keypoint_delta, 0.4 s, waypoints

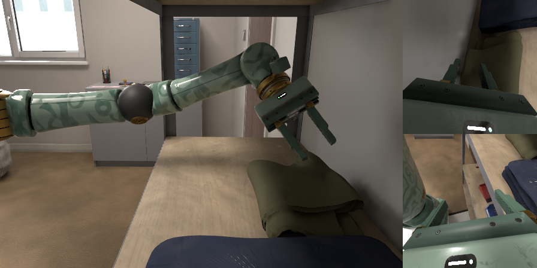R -241 222 186, 26 57 78, 95 -28 -11, 110. L 204 181 498, 42 63 -66, -83 55 -1, 45. Camera 1193, 0 31 95, 100 0 0

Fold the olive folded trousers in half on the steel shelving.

R500500501501500499501500500 L426490510458498485489500485
